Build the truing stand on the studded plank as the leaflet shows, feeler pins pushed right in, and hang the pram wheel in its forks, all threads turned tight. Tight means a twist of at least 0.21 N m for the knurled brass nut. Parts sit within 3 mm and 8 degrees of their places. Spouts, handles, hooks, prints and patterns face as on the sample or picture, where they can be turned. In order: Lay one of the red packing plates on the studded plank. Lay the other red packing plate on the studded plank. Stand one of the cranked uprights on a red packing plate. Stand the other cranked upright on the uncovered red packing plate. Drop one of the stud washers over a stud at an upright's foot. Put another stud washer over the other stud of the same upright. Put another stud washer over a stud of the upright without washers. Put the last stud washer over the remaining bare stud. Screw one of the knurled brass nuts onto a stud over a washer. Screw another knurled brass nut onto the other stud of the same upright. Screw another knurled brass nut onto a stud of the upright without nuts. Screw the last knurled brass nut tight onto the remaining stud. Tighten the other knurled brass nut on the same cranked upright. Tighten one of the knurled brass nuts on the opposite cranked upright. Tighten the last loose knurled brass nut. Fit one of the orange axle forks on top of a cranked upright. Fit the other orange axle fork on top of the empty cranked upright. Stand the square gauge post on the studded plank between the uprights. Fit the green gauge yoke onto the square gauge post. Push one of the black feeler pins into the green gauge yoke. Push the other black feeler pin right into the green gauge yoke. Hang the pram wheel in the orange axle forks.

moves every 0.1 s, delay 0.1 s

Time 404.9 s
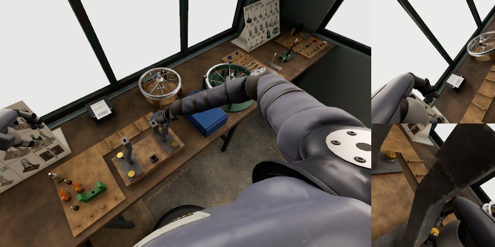C557 R470678357501600499407501536020t518530624i524562625m506569626r490543556l478541551e557583338 L397599306496598520520521404033t515477624i524429626m506429626r490460566l479461560e367557201 E473557

Rt497491501i499507501m501501500r500498507l501497504
Rt502501501l501499505
Rt504505500r500500504
Rr500500502l500500503 L499500498
R500500500t502502500r500500502
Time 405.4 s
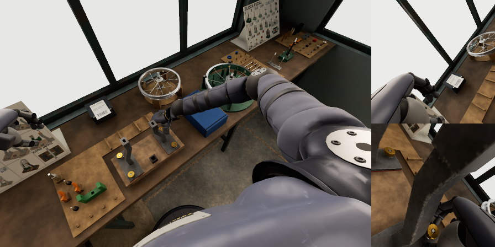C557 R470678358501600499407501536034t513521624i524570626m507571626r490541563l479539557e557583338 L397599306496598520520521404033t515477624i524429626m506429626r490460566l479461560e367557201 E473557

Rl500500502 L501500501
Rr500500501
Rr500499501
hold
hold
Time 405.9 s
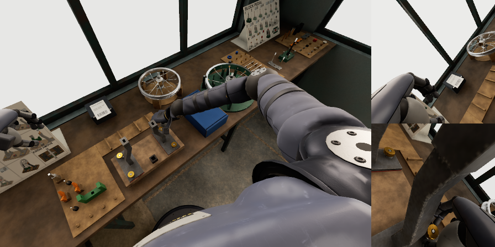C557 R470678358501600499407501536033t515523625i524570626m507571626r490540566l478539560e557583338 L397599306496598520520521404033t515477624i524429626m506429626r490460566l479461560e367557201 E473557

hold
R502499503501499500500
R502498506501497500500
R501498505501495500500
R500499502500493500500
R501500499500491500500
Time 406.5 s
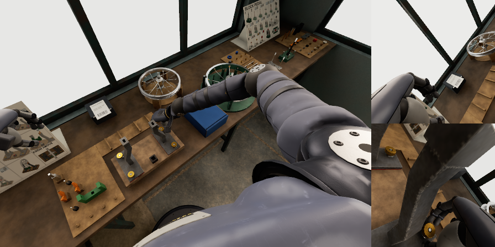C557 R470677359501600500405501530033t515523625i524570626m507571626r490540566l478539560e556581339 L397599306496598520520521404033t515477624i524429626m506429626r490460566l479461560e367557201 E473557

R500499501500491500500e488486506
R501500501500491500500
R500500501500491500500
R500500500500491500500
R501500499500490500500
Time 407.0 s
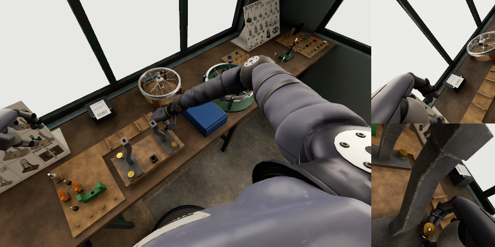C557 R471677360501600501401501514033t515523625i524570626m507571626r490540566l478539560e551576341 L397599306496598520520521404033t515477624i524429626m506429626r490460566l479461560e367557201 E473557

R501499499500490500500
R500499500500490500500
R500500500500490500500
R500501500500489500500
R500500500500489500500
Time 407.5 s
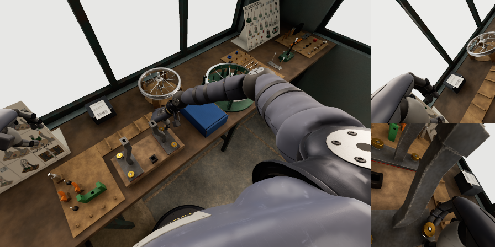C557 R471677359501600500400501496033t515523625i524570626m507571626r490540566l478539560e554583338 L397598306496598520520521404033t515477624i524429626m506429626r490460566l479461560e367557201 E473557

R500500500500490500500
R500500500500490500500
R500500499500490500500
R500500500500491500500
R500500500500491500500
